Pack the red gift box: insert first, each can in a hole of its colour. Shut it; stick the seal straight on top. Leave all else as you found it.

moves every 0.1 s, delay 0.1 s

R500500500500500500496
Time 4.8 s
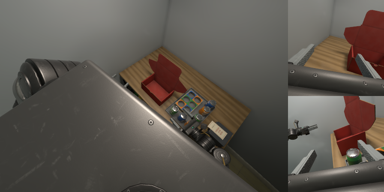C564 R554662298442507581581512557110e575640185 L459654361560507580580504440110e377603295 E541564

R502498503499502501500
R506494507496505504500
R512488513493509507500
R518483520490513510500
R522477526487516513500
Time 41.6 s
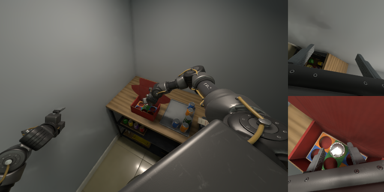C546 R506675402485581556597500525066e567579359 L376633333470555578517423561110e381625218 E469546

R533492470e532492494
R543500470499502500500e538493491
R547501473498504500500
R548501474498504499500
R548501475498504499500
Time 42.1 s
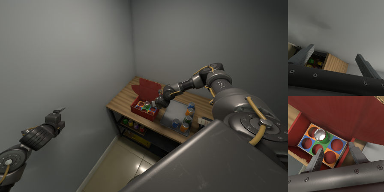C546 R526671387488583555598500521066e584574356 L376633333470555578518423561110e381625218 E469546

R547500476498504500500
R549500476498504500500
R549501478498504499500
R551502480498504499500
R550502483498503500500
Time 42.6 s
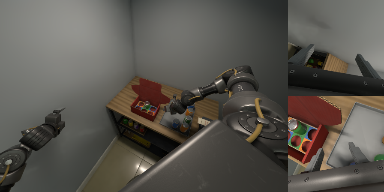C546 R552671375493585553599500514066e607571344 L376633333470555578518423561110e381625219 E469546

R551503484498503500500
R552502485498504500500
R551502486498504500500
R547502488498503500500
R541502489498503500500
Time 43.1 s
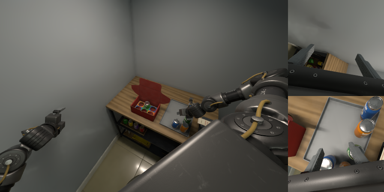C546 R579673367496587550600500507066e626564328 L376633333470555578518423561110e381625219 E469546

R532502492
R522501495499502500500
R511500498
hold
hold
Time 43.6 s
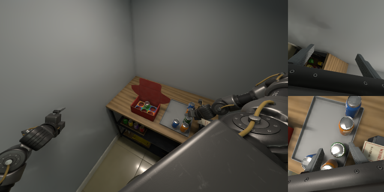C546 R592673364498588548600500504066e632560320 L376633333470555578518423561110e381625219 E469546

hold
R499508500
R499516499501500499500
R500520499
R500520500
R499517500
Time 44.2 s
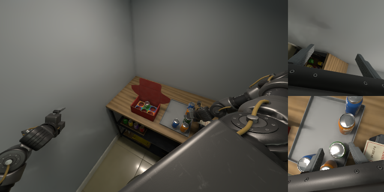C546 R592680364499587549600499504066e628565325 L376633333470555578517423561110e381625218 E469546

R500514499
R500507499
hold
hold
R500500500500499500494
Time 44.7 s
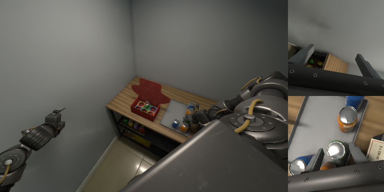C546 R592685364499587549600499504066e626567327 L376633333470555578518423561110e381625219 E469546

hold
R500500500500500500500
R500500500500501500494
hold
R500499500500500500494
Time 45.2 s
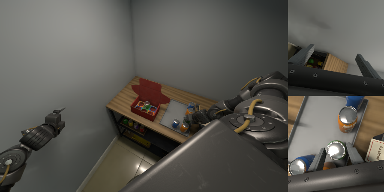C546 R592685364499587549600499504054e626568327 L376633333470555578518423561110e381625218 E469546

hold
hold
hold
R500499500500500500494
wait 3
R500490500
R499478500
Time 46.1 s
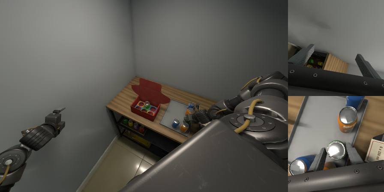C546 R592684364499587549600499504052e627566326 L376633333470555578518423561110e381625218 E469546

R497466500
R493457501
R485455503500499500500
R475459507
R463469511500498500500
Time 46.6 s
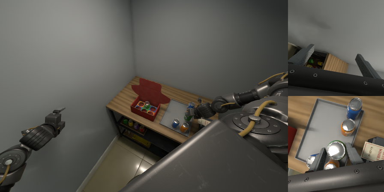C546 R587665365498587549600499505052e633558318 L376633333470555578518423561110e381625219 E469546

R455480514500498500500
R450490515500498500500
R449496515500498500500
R449499514500498500500
R449500515500498500500
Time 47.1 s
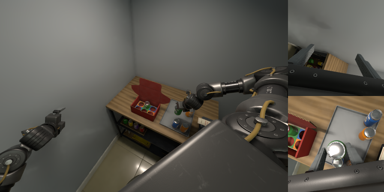C546 R566657371497588548600499508052e623563331 L376633333470555578517423561110e381625218 E469546

R449500514500498500500
R449499514500498500500
R449500514500498500500
R449500514500497500500e449505526
R449499514
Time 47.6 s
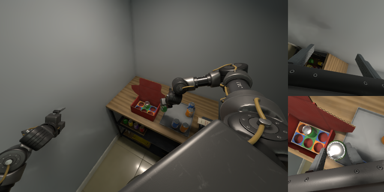C546 R538658379495588548599499512052e599569350 L376633333470555578517423561110e381625218 E469546

R449499514501498500500
R449499513501498500500
R450500513500497500500
R455502513
R462507511500498500500
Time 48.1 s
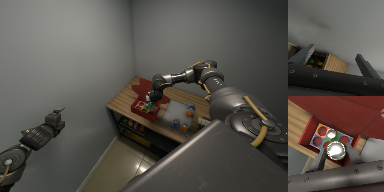C546 R509658387493588548599499517052e568572360 L376633333470555578517423561110e381625218 E469546

R474516507
R486525503
R496525501e494513498
R501519500e498508498
R502510499
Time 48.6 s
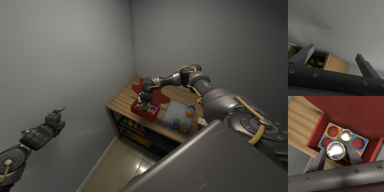C546 R499668390492588548598499518052e560578360 L376633333470555578517423561110e381625218 E469546

hold
hold
hold
R500508500
R500516499
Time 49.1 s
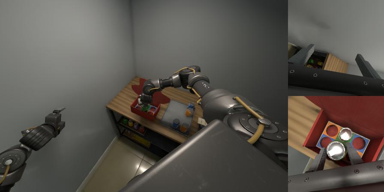C546 R499670390492588548598499518052e560580360 L376633333470555578517423561110e381625218 E469546

R501519499
R500516500
R500518499
R500519499
R500517500
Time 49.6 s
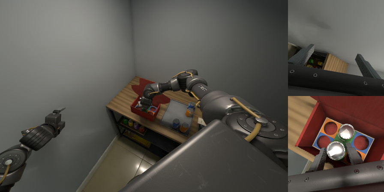C546 R499679390492588547598499518052e559584358 L376633333470555578517423561110e381625218 E469546

R500513499
R500506499
hold
hold
R501500500500500500510
R501500500500500500505
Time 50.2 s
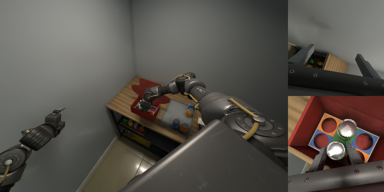C546 R499685390492588548598499518052e558588357 L376633333470555578517423561110e381625218 E469546

hold
R500500500
hold
hold
R500494500
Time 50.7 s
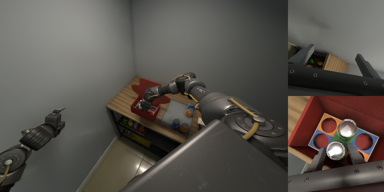C546 R499685390492588548598499518057e558588357 L376633333470555578517423561110e381625218 E469546

R500485500
R501475499
R504466498500500501500
R514470493501500501509
R531485485501501501500e530488499
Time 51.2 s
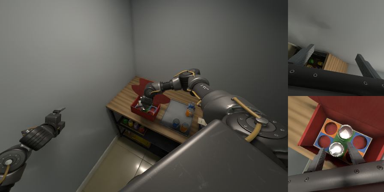C546 R502672389491587548598500518057e564581359 L376634333470555578517423561110e381625218 E469546

R543498478501502500500
R547502476502503500500
R547502476
R547502476501502500500
R546501477502502500500
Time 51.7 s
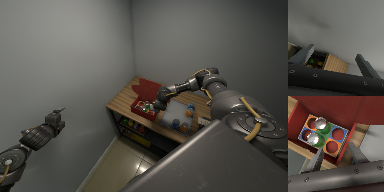C546 R523672378492586550599500515066e581579355 L376633333470555578518423561110e381625218 E469546

R545501477502503500500
R546502477502503500500
R546502477
R546502476501502501500e547488471
R545501476502502501500
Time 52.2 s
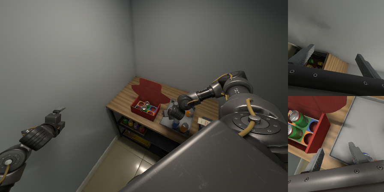C546 R550673364495584554600500510066e610576341 L376633333470555578518423561110e381625218 E469546

R546501476502502500500
R546501477502502500500
R543500479502502501500
R540500481502502501500
R533500485502502500500
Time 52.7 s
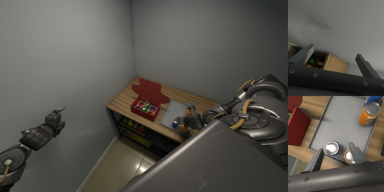C546 R574673352496583556600500506066e626570326 L376633333470555578518423561110e381625219 E469546

R524500489502502500500
R515500493
R507500497
hold
hold
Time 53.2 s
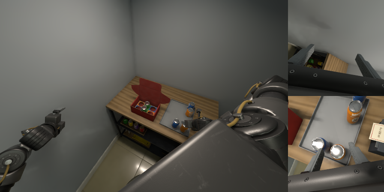C546 R582673348497582557600500504066e629569323 L376633333470555578518423561110e381625219 E469546

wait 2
R498508500
R498515499
R498519499
R499519499
R499516499
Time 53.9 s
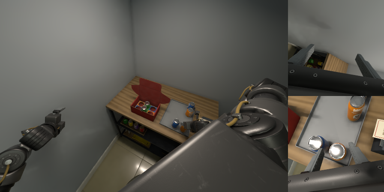C546 R581681348497582558600500504066e625576326 L376633333470555578517423561110e381625218 E469546

R499513499
hold
R500502499
hold
R500500500500500500494
hold
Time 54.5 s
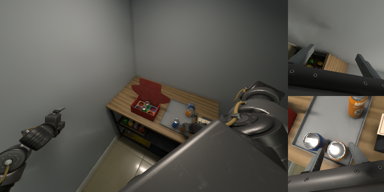C546 R581684348497582557600500504066e624579326 L376633333470555578518423561110e381625219 E469546

hold
R500500500500500500494
R500500500500500500494
R500500500500500500494
R500500500500500500494
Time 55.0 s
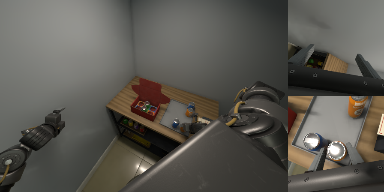C546 R581684348497582558600500504054e624579326 L376633333470555578518423561110e381625219 E469546

hold
hold
R500500500500500500494
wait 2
R500489500
R500477500
R500463499
R499454500
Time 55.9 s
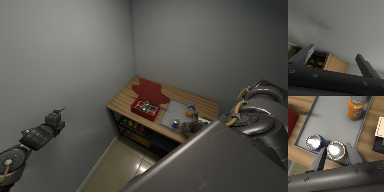C546 R581678348497582557600500504052e627572324 L376633333470555578518423561110e381625218 E469546

R495450503
R487453508500499500500
R475470516500498500500
R465488524500497500500
R458497530500497500500
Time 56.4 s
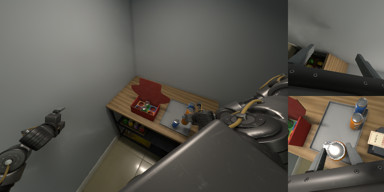C546 R573657353496582557600500506052e631561322 L376633333470555578518423561110e381625219 E469546

R456499532500497500500
R456500531500497500500
R455499530500497499500
R456499530500498499500e451513541
R455499531500498500500
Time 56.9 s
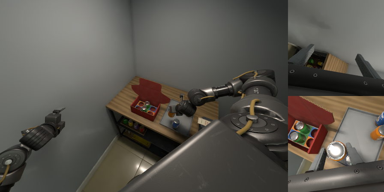C546 R549656369493582557599500512052e611571341 L376633333469555578518423561110e381625218 E469546

R455500531500497500500
R455500530500497499500
R455499530500497500500
R455499530500497500500
R455499530500497500500
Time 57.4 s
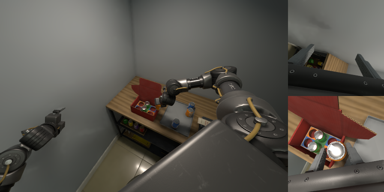C546 R525657386491582556599500517052e589575354 L376633333470555578517423561110e381625218 E469546

R454499530500496500500e460501514
R455499530501496500500e460500512
R456499530501497500500
R459501528500497501500
R463503525500497501500
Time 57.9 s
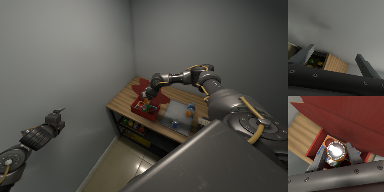C546 R503657401488582556598499522052e571576359 L376633333470555578517423561110e381625218 E469546

R475513520
R487524514501499500500
R497527508
R502522504
R503513501
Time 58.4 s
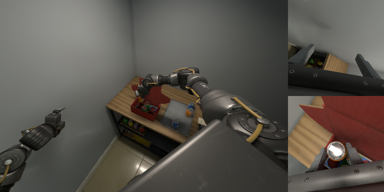C546 R491665410486582556597500525052e558581359 L376633333470555578517423561110e381625218 E469546

hold
hold
hold
hold
R501507500
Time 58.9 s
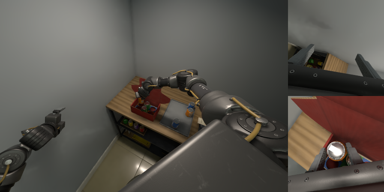C546 R492669411486582556597500525052e558583359 L376633333470555578517423561110e381625219 E469546

R501514500
R500516500
R500515500
R500514499
R501514499
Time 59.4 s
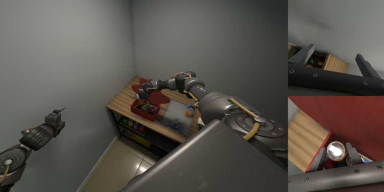C546 R492675411486582556597500525052e556586357 L376633333470555578517423561110e381625218 E469546

R501515499
R500516500
R500513499
R500510499
R500504500
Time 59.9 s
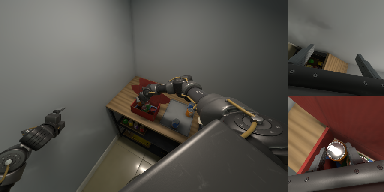C546 R492684411486582556597500525052e553592355 L376633333470555578517423561110e381625218 E469546

hold
hold
hold
R500500500500500500510
R500500500500500500505
hold
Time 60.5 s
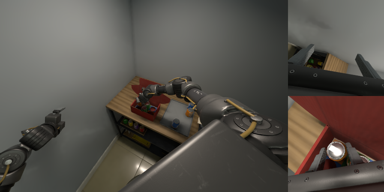C546 R492685411486582556597500525057e553592355 L376633333470555578517423561110e381625219 E469546

hold
hold
hold
R500495499
R500485499
R500474498
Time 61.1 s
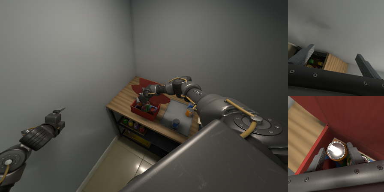C546 R492683411486582556597500525057e554590356 L376633333470555578517423561110e381625218 E469546

R500467494e510479508
R509471486500500500509
R525485477
R538497471
R544501469
